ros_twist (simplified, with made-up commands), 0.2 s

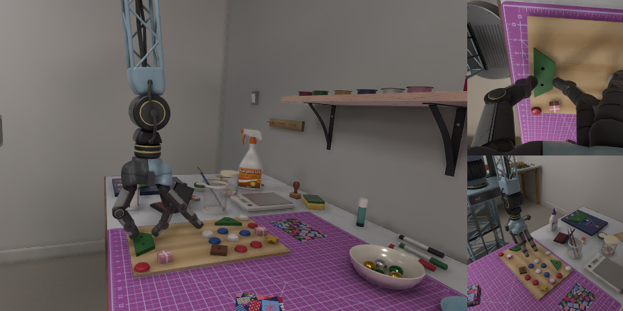R 480 -14 51, 0 0 -100, 100 -8 0, 28, tips 0 -27 176, 30 124 158, 0 25 178, -30 124 158. Camera 329 -695 344, 48 86 -15, 88 -48 7

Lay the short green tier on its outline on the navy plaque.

twist: {linear: {x: 0.000, y: 0.001, z: -0.024}, angular: {x: 0.00, y: 0.00, z: 0.00}}
gripper: {position: 0.029}
thumb: {thumb_x: 0.000, thumb_y: 0.000, thumb_z: 0.000}
index: {index_x: 0.000, index_y: 0.000, index_z: 0.000}
middle: {middle_x: 0.000, middle_y: 0.000, middle_z: 0.000}
ring: {ring_x: 0.000, ring_y: 0.000, ring_z: 0.000}
